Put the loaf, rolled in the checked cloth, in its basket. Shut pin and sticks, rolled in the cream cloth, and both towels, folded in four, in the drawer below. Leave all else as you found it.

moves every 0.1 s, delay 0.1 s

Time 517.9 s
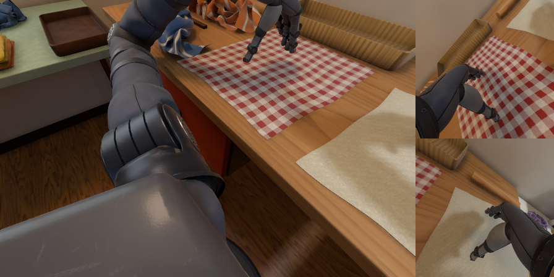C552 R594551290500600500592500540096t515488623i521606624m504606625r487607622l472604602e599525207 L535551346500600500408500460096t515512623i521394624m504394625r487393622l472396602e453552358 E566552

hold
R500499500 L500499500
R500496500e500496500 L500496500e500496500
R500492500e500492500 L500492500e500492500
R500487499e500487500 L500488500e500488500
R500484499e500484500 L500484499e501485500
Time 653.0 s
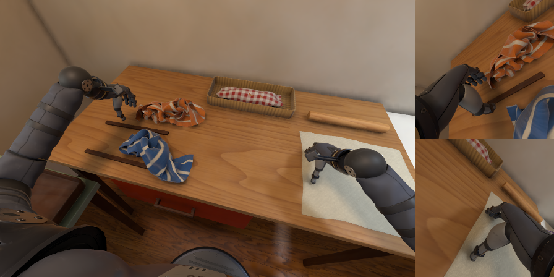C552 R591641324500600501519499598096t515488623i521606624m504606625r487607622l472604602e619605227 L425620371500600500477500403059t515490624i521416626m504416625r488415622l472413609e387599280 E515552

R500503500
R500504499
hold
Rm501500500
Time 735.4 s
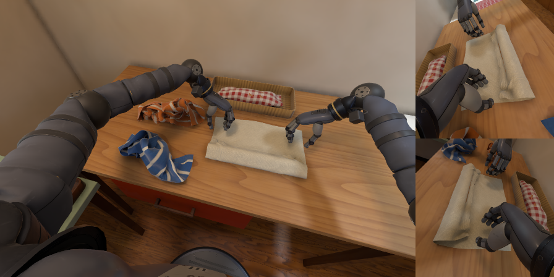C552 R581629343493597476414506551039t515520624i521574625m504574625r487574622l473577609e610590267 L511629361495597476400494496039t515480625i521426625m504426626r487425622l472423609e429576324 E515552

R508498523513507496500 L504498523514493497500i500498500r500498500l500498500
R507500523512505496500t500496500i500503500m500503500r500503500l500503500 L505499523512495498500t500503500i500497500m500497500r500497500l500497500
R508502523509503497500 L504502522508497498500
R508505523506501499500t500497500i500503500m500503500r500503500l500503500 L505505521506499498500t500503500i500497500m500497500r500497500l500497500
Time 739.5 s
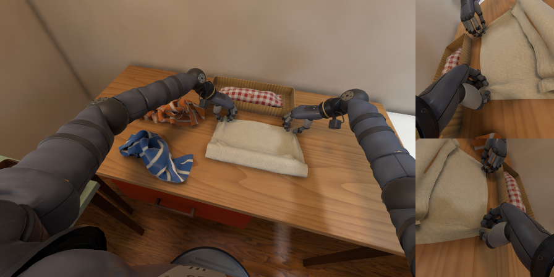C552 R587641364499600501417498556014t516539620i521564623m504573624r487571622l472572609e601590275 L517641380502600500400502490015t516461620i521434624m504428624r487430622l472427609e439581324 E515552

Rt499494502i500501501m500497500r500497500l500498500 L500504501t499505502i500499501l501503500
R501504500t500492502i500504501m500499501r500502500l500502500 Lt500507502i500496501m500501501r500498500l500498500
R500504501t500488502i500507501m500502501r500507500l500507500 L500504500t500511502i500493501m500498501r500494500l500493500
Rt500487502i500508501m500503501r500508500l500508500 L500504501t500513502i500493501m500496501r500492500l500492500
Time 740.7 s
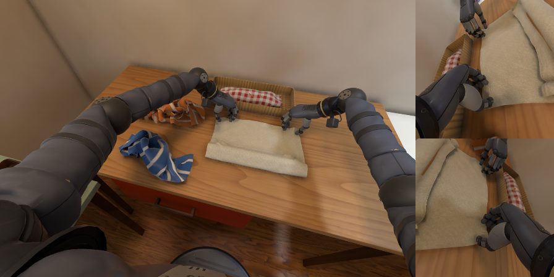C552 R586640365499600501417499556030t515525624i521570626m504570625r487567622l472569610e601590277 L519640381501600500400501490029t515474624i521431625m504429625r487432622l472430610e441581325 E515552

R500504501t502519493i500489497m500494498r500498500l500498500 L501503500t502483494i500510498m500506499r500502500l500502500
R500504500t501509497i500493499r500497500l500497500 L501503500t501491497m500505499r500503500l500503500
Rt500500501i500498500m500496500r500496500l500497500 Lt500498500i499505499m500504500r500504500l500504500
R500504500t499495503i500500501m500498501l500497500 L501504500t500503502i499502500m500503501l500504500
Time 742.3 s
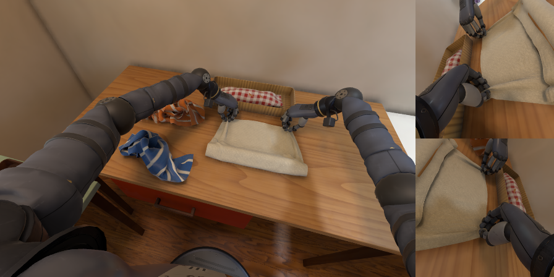C552 R583641367499600501417499556000t516542622i521556624m504558624r487557622l473559609e599590278 L521641381502600500401502490000t516458622i520443624m504442624r487444622l472442610e443581325 E515552

Rt502519491 Li500510496m500503499
Rm501495498r500499500l500499500 Lt502480491i499512496m500504499r500502500l500502500
Ri500489496
Rt502519491r500499500l500499500
Rr500499500 L500505500t503479490i500513495m501504498r500502500l500502500
Rt502519491l500499500
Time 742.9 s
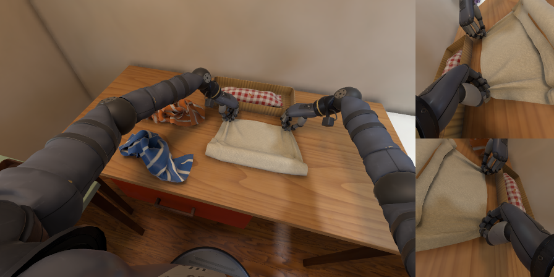C552 R583641367499600501417499556000t516544621i521556624m504557624r487555622l473556609e598590278 L522641381502600500400502490000t516457622i520443624m504446623r487446622l472444610e444581325 E515552

Rm500495498
Rr500499500
R500504499i499489496m500494498 L500503499m500504499
R500501497500499499500t502519491 L499500498500501501500i498513495
R501496495500497499500l500499500 L498495498501503501500
R501490493500496499500i498488495r500499500 L497489496501504501500t502479490m500504498
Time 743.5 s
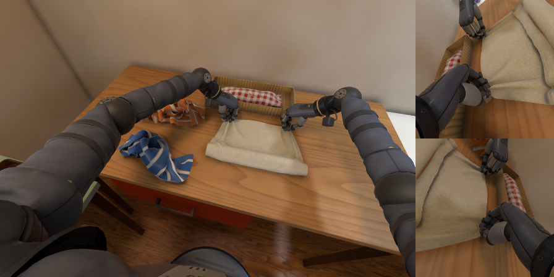C552 R583641367499600501417499556000t516546621i522556624m504556624r487553622l473556609e599590277 L521640380502600500400502491000t516457622i522443625m504446624r487447622l472446610e443581324 E515552

R501484492501496499500 L497484495502504501500i499514495
R500482491502496499500i499488495 L496482494502504501500
R500482490502497499500 L496482493502504501500
R499482489502498499500 L496482492502503500500t503478489i500515494m500504498r500501500l500501500
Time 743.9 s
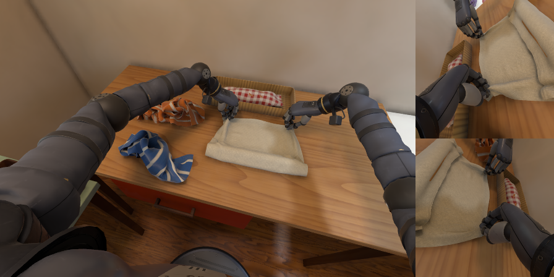C552 R583635363501600503414499551000t516550620i521556625m504556624r487552622l473555609e603590274 L520635378500600503400500497000t516456622i521443625m504446624r487447622l472446610e440578325 E515552

R499482489502499499500m501494498 L497482491503501499500
R499482489503499499500 L496481491503500499500
R498482489503500500500l500499500 L496482490503500499500
R498482489503500500500t502514493 L496483489503500499500t502479490e483490499
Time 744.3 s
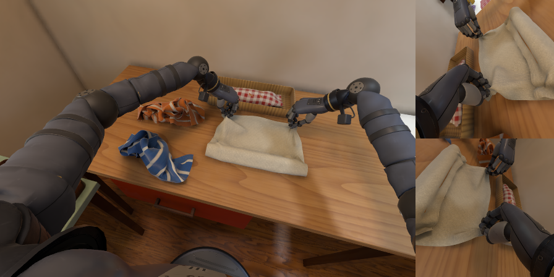C553 R583627359503600507413499549000t516550620i522556625m504555624r487552622l473555609e608590269 L518627375501600507400501499000t516455622i523444625m504446624r487448622l472446610e433575324 E515552

R498483488503500499500 L496484488503500499500
R498484488503500499500 L496484487503500500500
R498486487503500499500 L496485486503500500500m501506498
R497486487503500500500 L495486487503500499500
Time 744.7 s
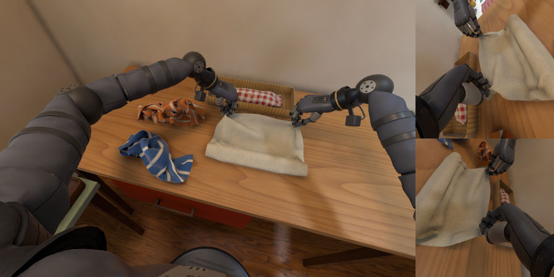C552 R582620354504599511413498549000t516550620i522556625m504555624r487552622l473554609e612591264 L517620370502599512400502499000t516455622i523443625m504445624r487448622l472446610e426572324 E515552

R497487485503500500500 L495487486502500499500
R497487484503500499500 L495487485502500499500i497515494r500501500l500501500
R497487483503500499500 L495487483503500499500
R496488482502500500500 L495487483503500499500
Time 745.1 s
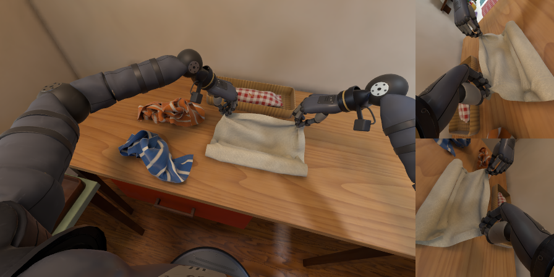C553 R581614348505599516413496549000t516550620i522556625m504556624r487552622l473554609e616591258 L515614364503599515400503499000t516455622i523443625m505445625r487449622l472447610e419570322 E515552

R496490481502500500500 L495489482503500499500
R496491482503500499500 L495491482503500499500
R496493482503500499500 L494494481503500500500
R496496481503500499500 L494496481503500500500e488495495
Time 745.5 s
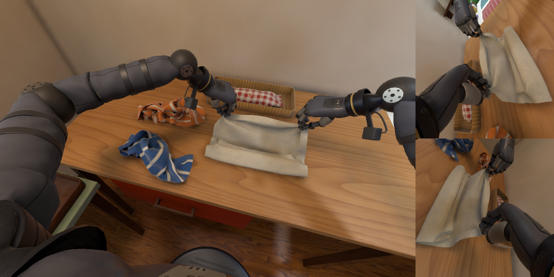C552 R579610341506598520413495549000t516550620i522556625m504556624r487552622l473554609e620591252 L513610357505598521400505499000t515455622i522443625m504445625r487449622l472447610e413568320 E515552

R495499480503500499500 L495498481503500499500e486495494
R495499480503500500500e510498480 L495499481502500499500
R495499480502500500500 L495500480502500500500
R495500480502500499500 L494500479502500500500
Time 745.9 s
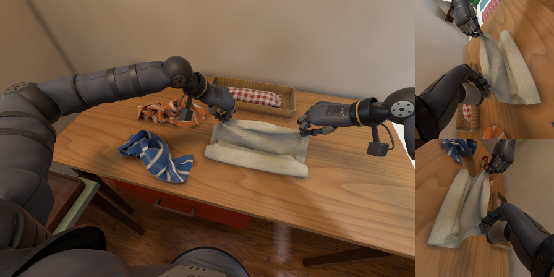C552 R577608333507597525413494548000t516550620i522556625m504556624r487552622l473554609e624591244 L511608349506597525400506500000t515454622i522443625m504445625r487449622l472447610e408566318 E515552

R495500480503500499500 L495500479502500499500
R495501480 L494500480503500499500
R495501480502500500500 L495501480
R495501480503500500500 L495501481502500500500
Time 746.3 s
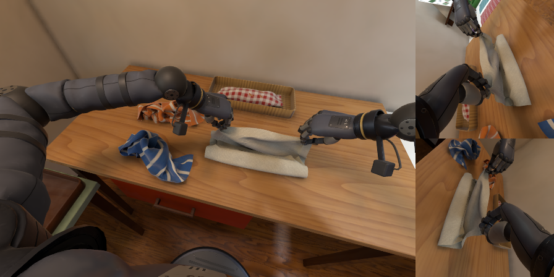C552 R575608324508596528413493548000t516550620i522556625m504556624r487552622l473554609e627590236 L508608341507596529400507500000t515454622i522443625m504445625r487449622l472447610e403567315 E515552

R495503481503500499500 L495503481503500500500
R495505481502500499500 L495505480503500499500
R495507481502500499500 L495508480502500499500
R496509481502500500500 L495509481502500499500
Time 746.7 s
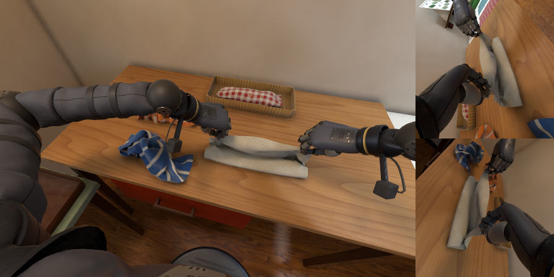C552 R573609316509594532413492548000t516550620i522556625m504556624r487552622l473554609e630589227 L506609332507594532400508500000t515454622i522443625m504445625r487449622l472447610e399568312 E515552

R496511482502500500500 L495510482502500500500
R496512483502500499500 L496511483502500500500
R496512485502500499500 L496512485502500500500
R496513486502500500500 L496513486502500499500
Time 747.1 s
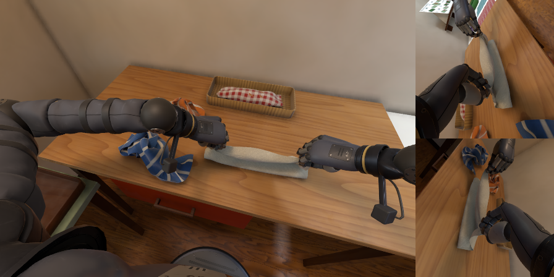C552 R571614309510593535413491548000t516550620i522556625m504556624r487552622l473554609e631586218 L505614325508593535400508500000t515454622i522443625m504445625r487449622l472447610e397571309 E515552

R496514486502500500500 L496514486502500499500
R497516487502500499500 L496516486502500500500
R497517488502500499500 L497517488502500500500
R498518489502500500500 L497518489502500500500
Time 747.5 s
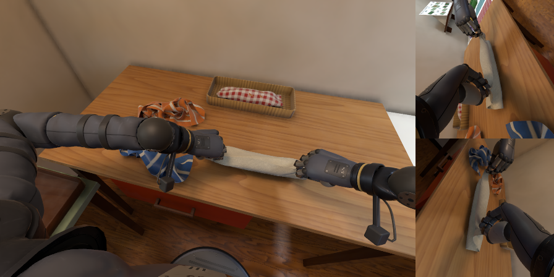C552 R570620303510592538412490547000t516550620i522556625m504556624r487552622l473554609e632584211 L503620319509592538400509500000t515454622i522443625m504445625r487449622l472447610e395575306 E515552

R498518490502500500500 L497518491502500499500
R498518491 L497518491
R498518493 L498518493
R499518495 L498518494
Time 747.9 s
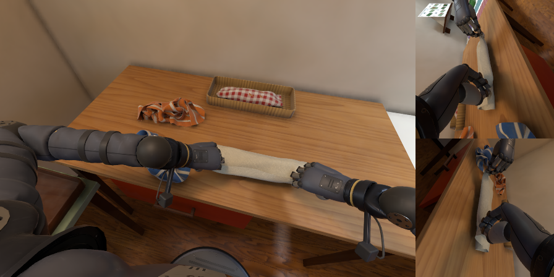C552 R568627299511591540412489547000t516550620i522556625m504556624r487552622l473554609e632583206 L502627315510591540401510501000t515454622i522443625m504445625r487449622l472447610e394581303 E515552

R499515496 L499515496e500505497
R499511497 L499511497
R500506498 L499506499
R500502499
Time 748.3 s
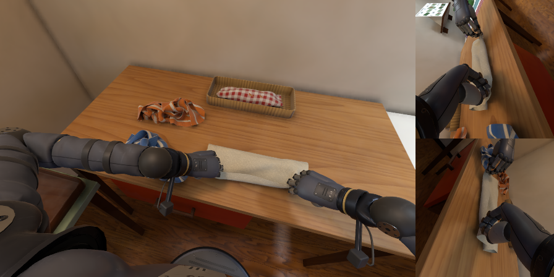C552 R568634297511591540412489547000t516550620i522556625m504556624r487552622l473554609e631585204 L501634313510591541401510501000t515454622i522443625m504445625r487449622l472447610e393583301 E515552

R500500500
L500500500
hold
R501499499t501510495i498489496m500495498r500501500l499501500 L499499499t503483492i499513495m500505498r500499500l500499500
R501498498t500501500i499494498m500498499r500503500l499503500 L498498498t501493497i499508497m500503499r500497500l500497500
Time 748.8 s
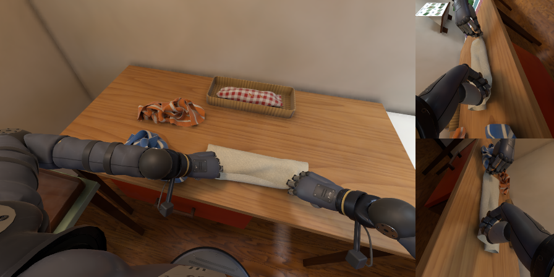C552 R568634297511591540412489547000t516550620i522556625m504556624r487552622l473554609e631585204 L501634313510591540401510501000t515454622i522443625m504445625r487449622l472447610e393584301 E515552

R502498497t499482504i499507500m500508500r501509500l499513500 L497498498t500512502i499495500m500492501r501492500l500489500
R502498496t499477505i500510501m500511501r500513500l500510500 L496499498t500519502i499490500m500488500r500487500l500486500
R501499497t499477504i500510501m500511501r500510500l500507500 L496499498t500521502i499489500m500487500r500491499
Rt500489501i500505500m500505500r500507500l501506500 Lt500511501i500493500m500494500r500491500l501493500
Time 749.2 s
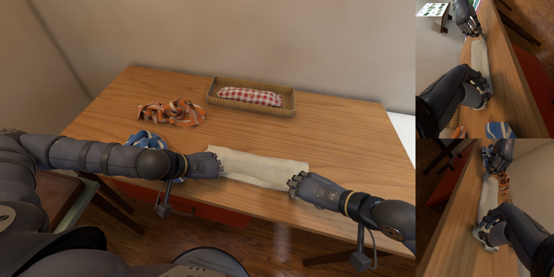C552 R569634295511591540412489547016t515532624i521563625m504564625r488563622l472565610e632582203 L500634312510591540401510501016t515468624i521437625m504436625r488439622l472435610e392583301 E515552

Rt500497500m500501500r500503500 Lt500503500i500498500
Rt500501500 Lt500499500i500501500m500501500
hold
hold
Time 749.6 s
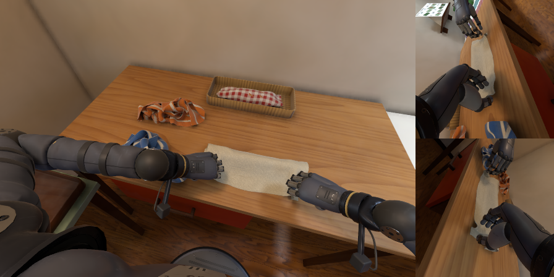C552 R569634295511591540413489547025t515526624i521566625m504567625r487567622l473570610e632582203 L500634312510591540401510501026t515474624i521433625m504433625r488433622l473431610e392583300 E515552

R499498493498500500500t500499500i500502500m500501500r500501500l499501500 L499498495498500501500t500501500i500498500m500498500r500498500l500498500
R498495487496500501500t500496500i500505500m500504500r500504500l499504500 L497496489496500501500t500504500i500495500m500495500r500495500l500495500
R498492485493500502500t500495500i500506500m500505500r500505500l500505500 L495492486493500501500t500505500
R498490487491502503500i500503500r500503500l500503500 L494490487490500502500i500496500m500497500r500496500l500496500
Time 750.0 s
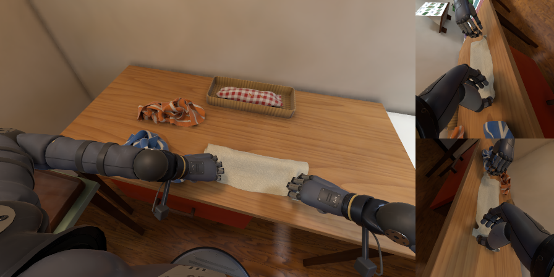C553 R568633292510593536413491548030t515524625i521570625m504569625r487570622l472572610e633579202 L499633309509593537400509500031t515476624i521430625m504430625r488429622l473428610e392582300 E515552

R498488495492507504500t500495500i500505500m500505500r500505500l500505500 L495489494491499502500
R499488503493511505500i500503500r500503500l500503500 L495489501493498502500t500501500m500499500
R499487508494512505500t500494500i500506500m500505500r500506500l500506500 L494489504493497501500t500501500
R498486510495513504500t500497500i500503500r500503500l500503500 L493488504493497501500t500501500i500499500m500499500r500499500l500499500
